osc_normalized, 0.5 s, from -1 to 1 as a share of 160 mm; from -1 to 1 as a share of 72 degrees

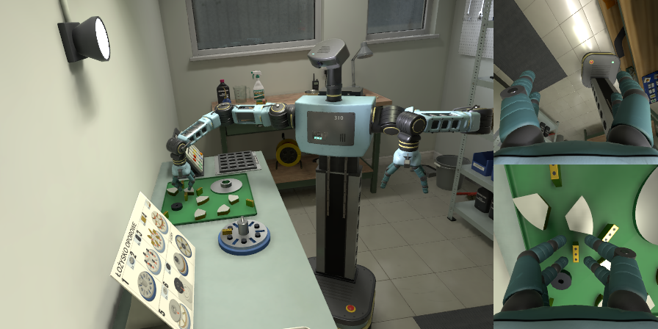R 320 -637 69, -18 -10 -98, -47 88 0, 25, tips 19 -21 131, 19 20 131, -19 20 131, -19 -20 131. L 330 300 208, 0 0 -100, 0 -100 0, 112, tips 19 66 131, 19 -66 131, -19 -66 131, -19 66 131. Base. Camera 1500 289 783, -82 -41 -40, -41 91 -8

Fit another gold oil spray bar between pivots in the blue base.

[-0.006, -0.005, -0.133, 0.000, 0.001, 0.007, 0.56, 0.000, 0.000, 0.000, 0.000, 0.000, 0.000, 0.000, 0.000, 0.000, 0.000, 0.000, 0.000, 0.000, 0.000, 0.000, 0.000, 0.000, 0.000, -1.00, 0.000, 0.000, 0.000, 0.000, 0.000, 0.000, 0.000, 0.000, 0.000, 0.000, 0.000, 0.000, 0.000, 0.000, 0.000]
